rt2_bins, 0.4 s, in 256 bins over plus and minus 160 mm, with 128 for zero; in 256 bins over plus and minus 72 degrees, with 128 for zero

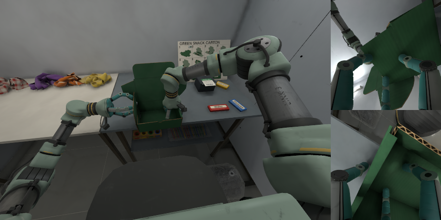R 518 -107 819, 0 -5 -100, 0 100 -5, 84, tips 0 -52 147, 41 26 147, -42 25 147. L 507 102 932, 3 -100 -3, 1 3 -100, 69, tips 0 42 147, 37 -22 147, -37 -22 147. Base. Head -8 46. Camera 103 -9 1303, 69 -10 -72, -14 -99 0

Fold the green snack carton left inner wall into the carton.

0 128 128 128 128 128 128 100 128 128 128 130 128 127 125 129 128 128 127 121 131 128 128 129 128 128 128 128 128 128 128 128 128 128 128 128 128 128
